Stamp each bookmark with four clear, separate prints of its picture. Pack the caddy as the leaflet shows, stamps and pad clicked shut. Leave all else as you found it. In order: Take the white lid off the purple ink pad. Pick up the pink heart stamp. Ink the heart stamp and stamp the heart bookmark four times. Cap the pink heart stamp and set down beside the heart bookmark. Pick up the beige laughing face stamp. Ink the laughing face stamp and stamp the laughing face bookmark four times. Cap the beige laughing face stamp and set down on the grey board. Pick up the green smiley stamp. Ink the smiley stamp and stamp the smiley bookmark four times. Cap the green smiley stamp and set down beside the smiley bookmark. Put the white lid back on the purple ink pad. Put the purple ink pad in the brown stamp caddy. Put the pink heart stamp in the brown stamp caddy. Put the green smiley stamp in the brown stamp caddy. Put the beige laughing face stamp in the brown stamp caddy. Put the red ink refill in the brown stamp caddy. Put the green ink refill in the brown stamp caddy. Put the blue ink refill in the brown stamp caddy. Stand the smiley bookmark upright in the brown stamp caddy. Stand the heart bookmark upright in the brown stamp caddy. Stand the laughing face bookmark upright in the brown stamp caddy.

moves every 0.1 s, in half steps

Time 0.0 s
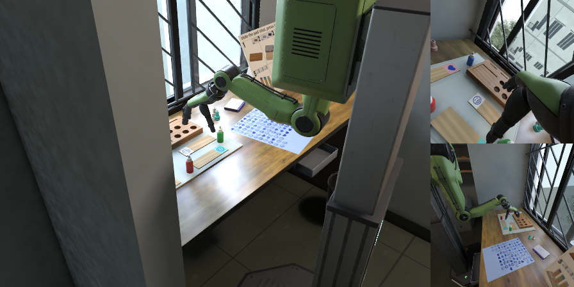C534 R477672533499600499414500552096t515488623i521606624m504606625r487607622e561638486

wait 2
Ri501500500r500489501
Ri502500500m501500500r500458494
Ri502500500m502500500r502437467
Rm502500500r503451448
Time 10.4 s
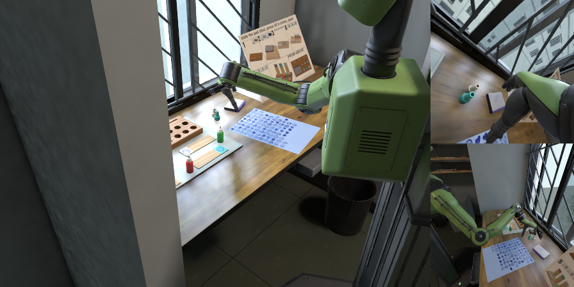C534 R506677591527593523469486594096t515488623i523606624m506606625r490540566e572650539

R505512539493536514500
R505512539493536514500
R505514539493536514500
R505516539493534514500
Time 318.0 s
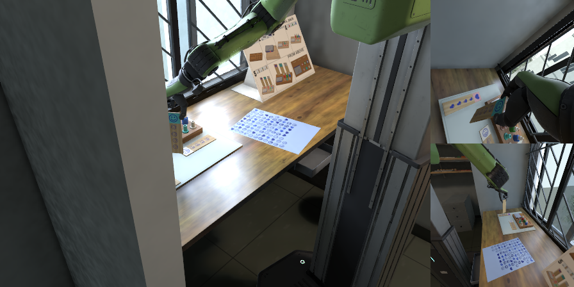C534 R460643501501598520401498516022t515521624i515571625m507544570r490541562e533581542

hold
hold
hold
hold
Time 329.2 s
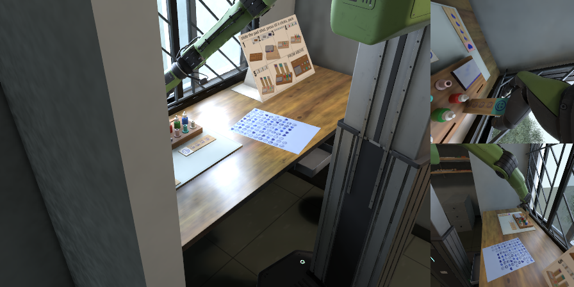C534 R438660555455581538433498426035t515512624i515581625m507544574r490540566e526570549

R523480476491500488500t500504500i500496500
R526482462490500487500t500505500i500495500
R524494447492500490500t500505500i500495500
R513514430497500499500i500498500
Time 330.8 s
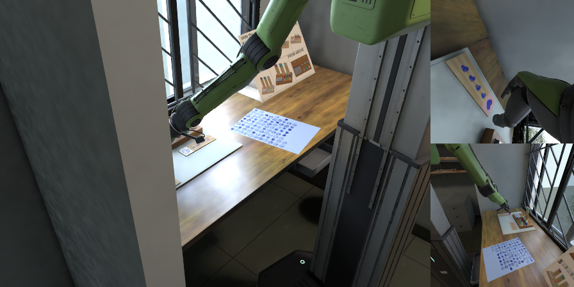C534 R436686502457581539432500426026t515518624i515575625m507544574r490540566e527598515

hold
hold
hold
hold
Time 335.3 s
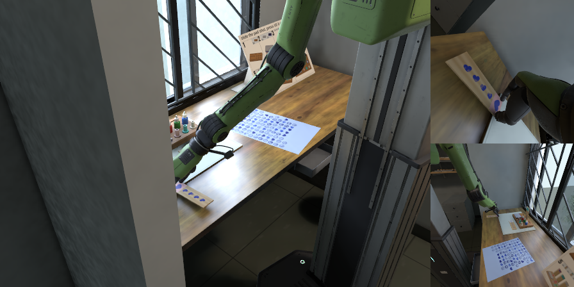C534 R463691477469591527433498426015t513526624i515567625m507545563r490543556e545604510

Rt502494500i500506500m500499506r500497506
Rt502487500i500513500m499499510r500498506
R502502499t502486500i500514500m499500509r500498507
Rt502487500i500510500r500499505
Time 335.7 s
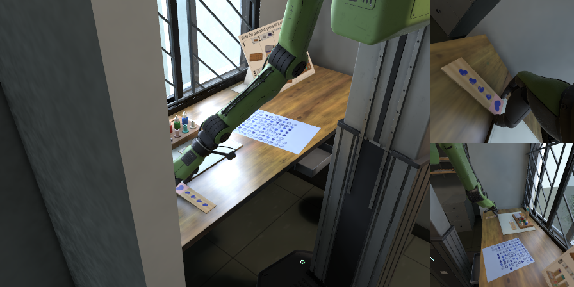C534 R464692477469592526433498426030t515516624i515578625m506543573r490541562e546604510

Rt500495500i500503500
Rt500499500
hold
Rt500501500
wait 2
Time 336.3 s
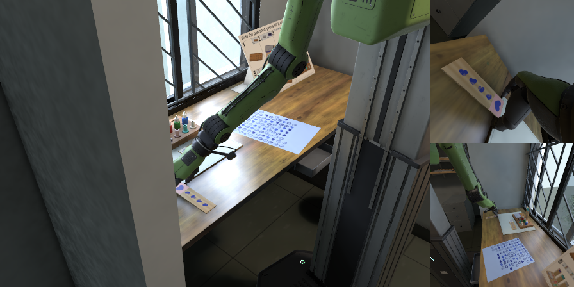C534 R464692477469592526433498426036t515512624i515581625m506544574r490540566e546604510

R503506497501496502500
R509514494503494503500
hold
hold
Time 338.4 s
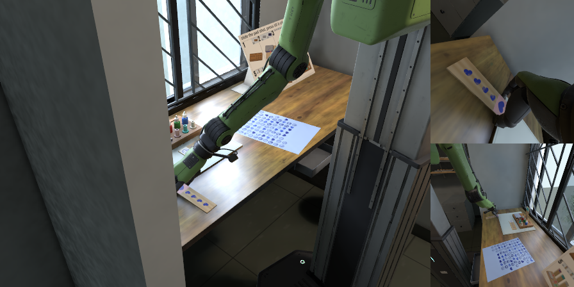C534 R465692476468591526435499424027t515517624i515574625m506544571r490541563e546604510

R500424500t501502500i500498500m500500499r500500499
R502422499501500502500
R500422500t501504500i500497500
R498422501
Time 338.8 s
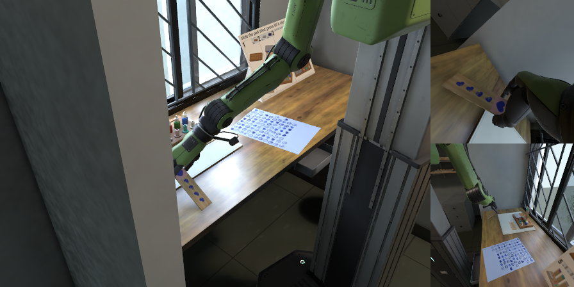C534 R465676476467591526435498424027t515517625i515574626m506544570r490541562e550600519

R495420504503500501500
R493420505503500503500t500504499i500496499
R490422508503500503500
R487424511504500505500
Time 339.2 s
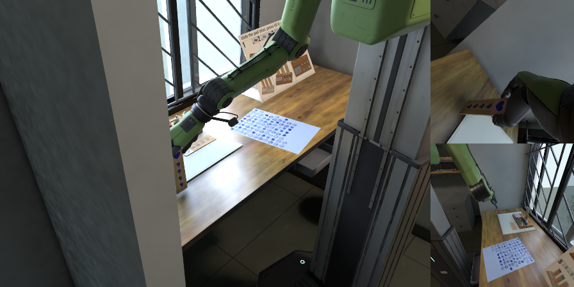C534 R464660477465589528435498424026t515518624i515574625m506544570r490541562e549595528

R485430512504500505500
R487438510504500505500
R491462506
hold
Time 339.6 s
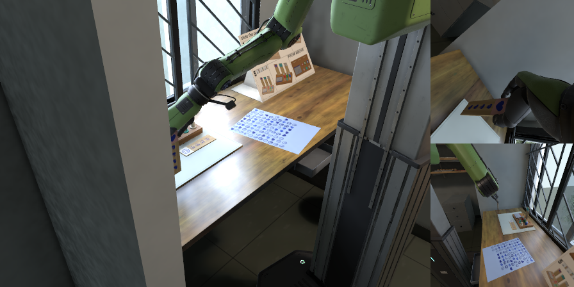C534 R461648479463588530435498424026t515518624i515574625m506544570r490541562e544590535

hold
hold
hold
R480500519503498503500
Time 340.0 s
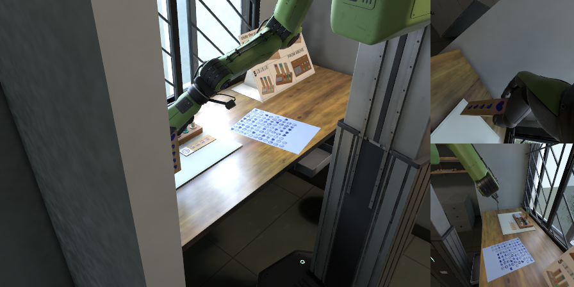C534 R461648479463588530435498424026t515518624i515574625m506544570r490541562e544590535

R460502540505496507500
R448502553507496508500
R450502554507498508500
R456500546505498507500
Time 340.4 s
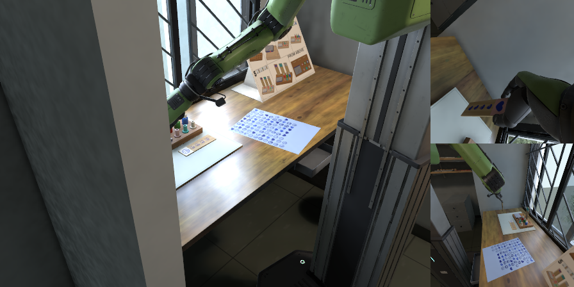C534 R452648488457584533437499423025t515519624i515573625m506544570r490541562e537585540

R464498538504498505500
R460496546505498507500
R453496560505500507500
R448494570507500506500
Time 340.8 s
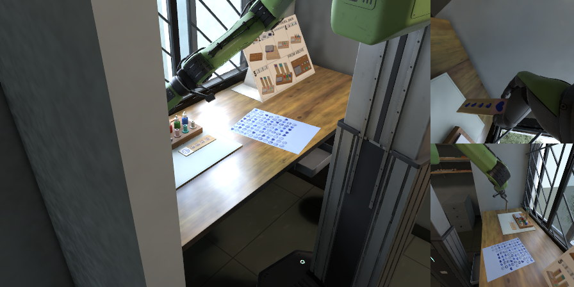C534 R444647498454581535438498422025t515519624i515573625m506544570r490541562e531578544

R450492574505500507500t499502500
R450490576504502505500
R453488577504502505500
R457484577503504503500
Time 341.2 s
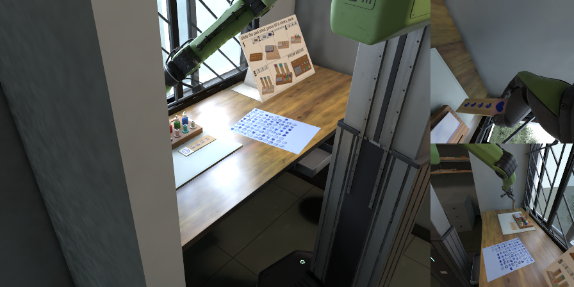C534 R434646514451579538437499422025t515519624i515573625m506544570r490541562e524570549

R463484579503504503500
R469486583506504500500
R475488583508506499500
R481494572506508500500
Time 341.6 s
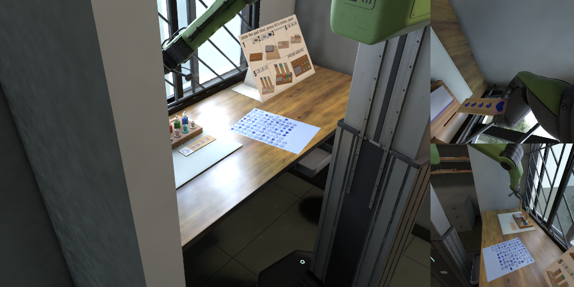C534 R427643531452577542435501424026t514518624i515573625m506544570r490541562e519561552

R487502555505508502500
R491512532510504504500
R494520511517500504500
R496528500519498503500
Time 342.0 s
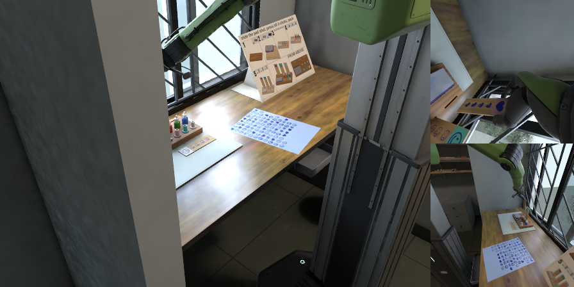C534 R425644539452573549432505426027t514517624i515574625m506544570r490541562e520563551

R495532493519498503500
R495530493518498502500
R494526491515498500500
R498514494
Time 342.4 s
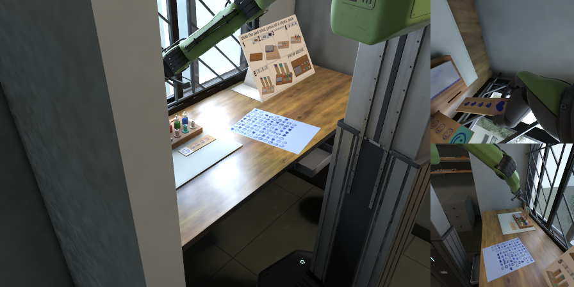C534 R424650539451566557434514427027t514517624i515574625m506544570r490541562e521573545

hold
R500500500
hold
hold
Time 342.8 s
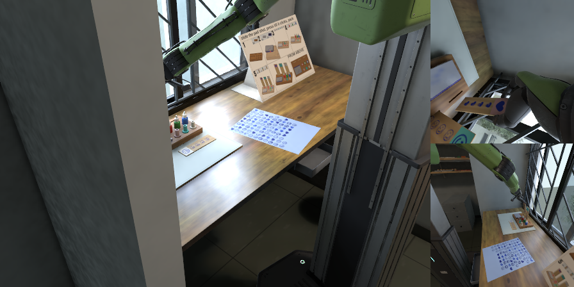C534 R424651538451565557434514427027t514517624i515574625m506544570r490541562e521574544

hold
hold
R501498497
hold
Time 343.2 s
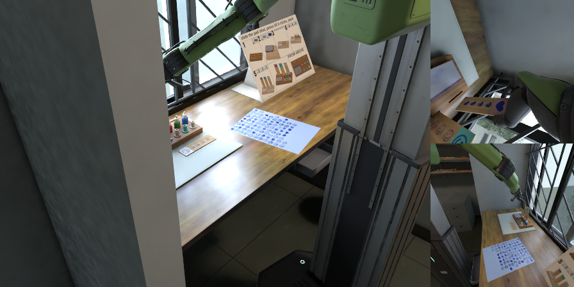C534 R423651538451565557434514427027t514517624i515574625m506544570r490541562e521574544

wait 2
Rt501508499i501492499
Rt502513498i502488498m500500498r500500498
Rt502516497i502485497m500500497r500500497
hold
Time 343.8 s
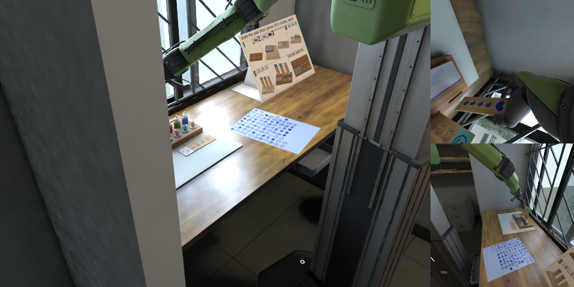C534 R424651538451566557434514427025t515518624i516573625m506544568r490541561e521574544

Rm500500497r500501497
Rm500500497
Rr500501497
Rm500501498
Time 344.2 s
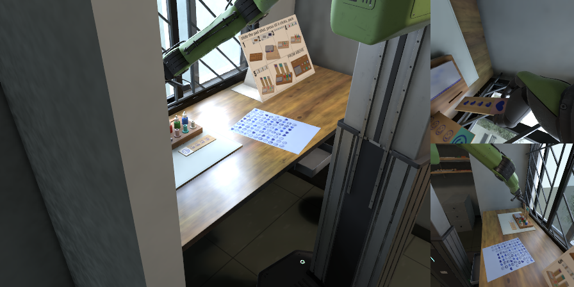C534 R424651538451566557434514427025t515519624i515573625m506544565r490542557e521574544

hold
hold
R507506495
R512512491499500498500
R515516488497500497500
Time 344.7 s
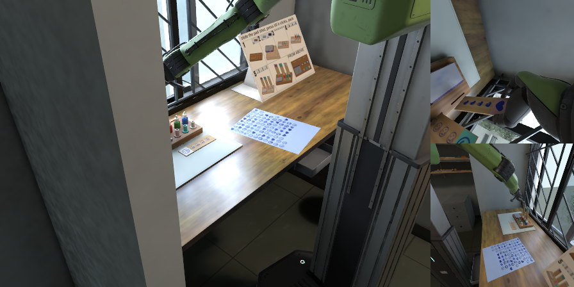C534 R425653537451566557434515427026t515519624i515573625m506545564r490542556e522575544

R513514490
R509514494
R505514496
R516514485497500497500
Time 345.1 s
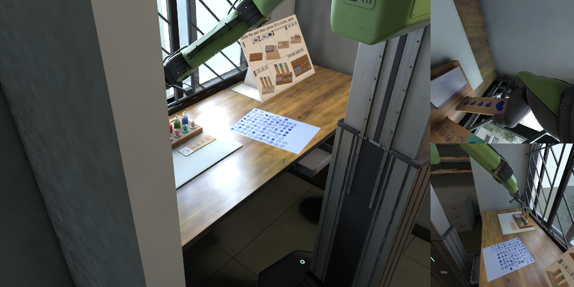C534 R426655536452567556434514426026t515519624i515573625m506545564r490542556e523577542

R530510473493500494500
R539510469493502494500
R536510473495502493500
R535514473495500493500
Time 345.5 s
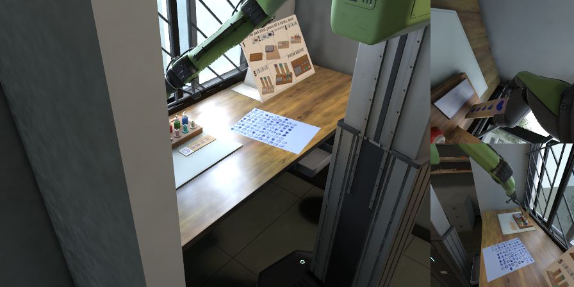C534 R434658530455572554434514426026t515519624i515573625m506545564r490542556e526577544

R533516474493500494500
R523514482
R510510494
R501508502
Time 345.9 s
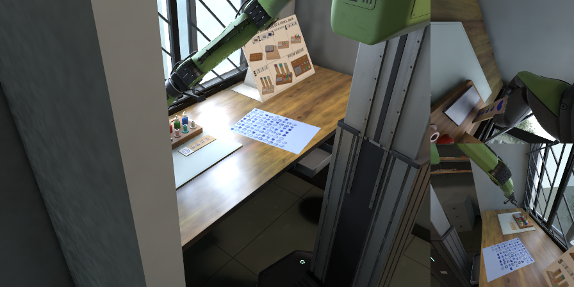C534 R437660527457574552434514426025t515519624i515573625m506545564r490542556e529579543

R497510503
R496508501
R497506503
R490496508503500501500
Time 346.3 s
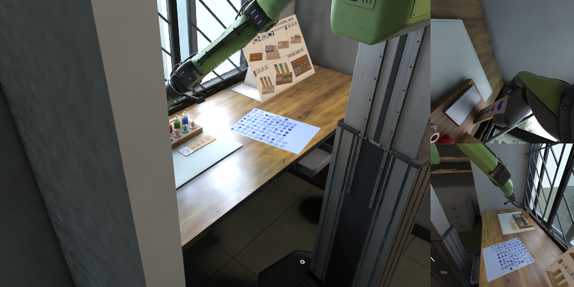C534 R437662527457573552434513426025t515519624i515573625m506545564r490542556e529580542

R479488517503500503500
R471484524504498505500
R468488528506498504500
R468492528506500504500
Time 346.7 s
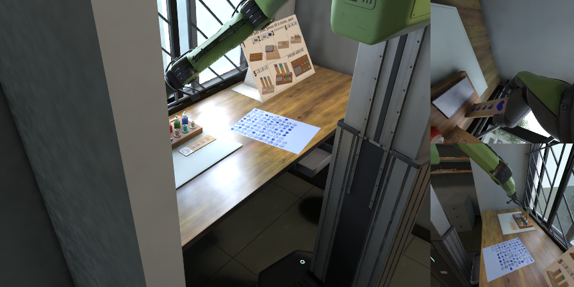C534 R432659531454571554434514426026t515519624i515573625m506545564r490542556e526578542

R470494527506500504500
R468496528504498505500
R468498528505498507500
R473500524
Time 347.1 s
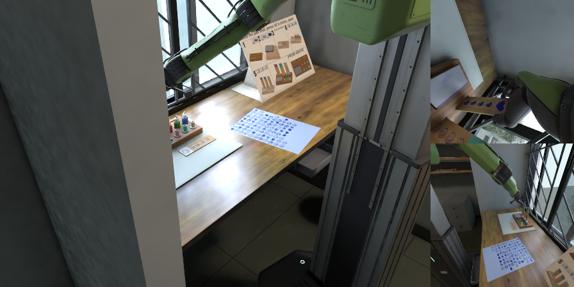C534 R425657537451566556434514426025t515519624i515573625m506545564r490542556e523579541

R481500518503500503500
R488498507
R493498498503500501500
R492500490
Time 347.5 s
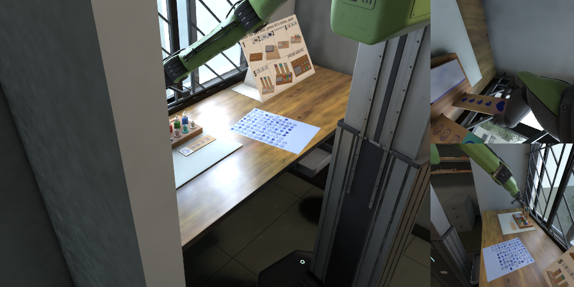C534 R422657539450565557434514426026t515519624i515573625m506545564r490542556e521579539

R489500487501500502500
R493502494496500501500
R504506505490500502500
R514506520480500504500
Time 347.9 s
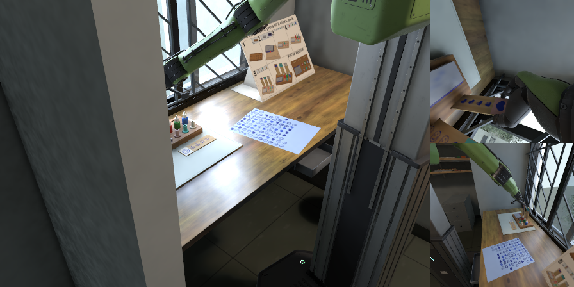C534 R422658538449567554434510426025t515519624i516573625m506545564r490542556e521580538

R520506529471500503500
R518506523475500503500
R511510511486500501500
hold
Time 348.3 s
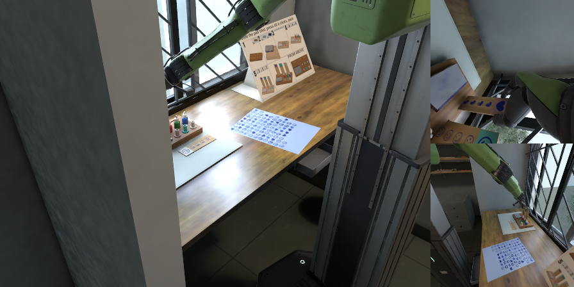C534 R425659542448573545434498425026t515519624i516573625m506545564r490542556e522578541

R500502500
hold
hold
hold
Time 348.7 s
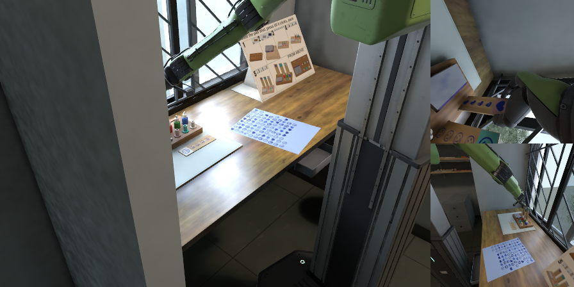C534 R425660542448573544434498425026t515519624i516573625m506545564r490542556e522579541

hold
R499504498
R499508498t501511498i500489498m500500499r500501500
Rt500504500i500496500r500501500
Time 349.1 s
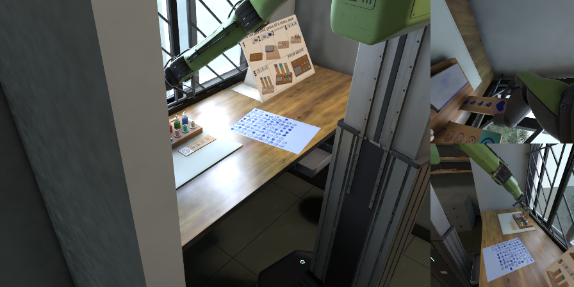C534 R425660542448573545433498425026t515519624i515573625m506545563r490543556e522579540

Rt500499500i500501500m500500501r500499500
Rt500498500i501502500m500500501r500499500
Rt501497500i501503500
Rt500496500i500504500
Ri500504500m500499504r500499504
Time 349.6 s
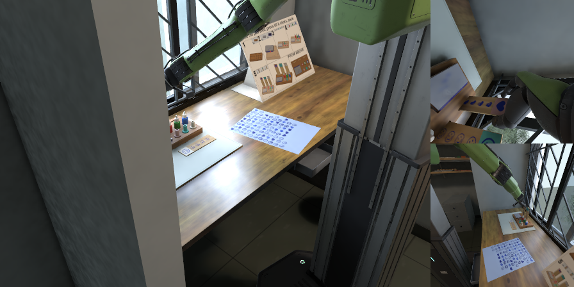C534 R425661542448573544433498425033t515514624i515578625m506545564r490542556e522579540

Rm500499507r500499505
Ri500502500m500499507r500499505
Rm500500506r500499506
hold
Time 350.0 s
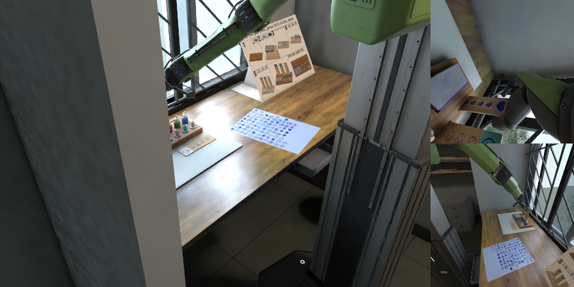C534 R425661542448573544433498425034t515513624i515580625m506543573r490540564e522580540

hold
R516488485496500495500m500500501r500500501
R532476468492498490500t500505500i500496500r500500501
R548470442490496487500i500495500
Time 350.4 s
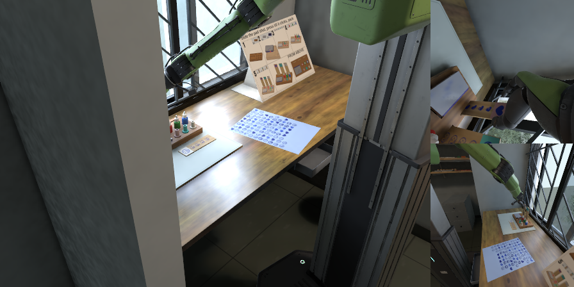C534 R429658537451577541434498425031t515515624i515578625m506543574r490540566e524576543

R557474421489492487500t500501500i500499500
R560480407487490488500t500505500i500495500m500500499r500500499
R556484402486492491500t500502500i500498500m501500500r500500501
R555486401484494493500t500504500i500495500m500500499r500500499
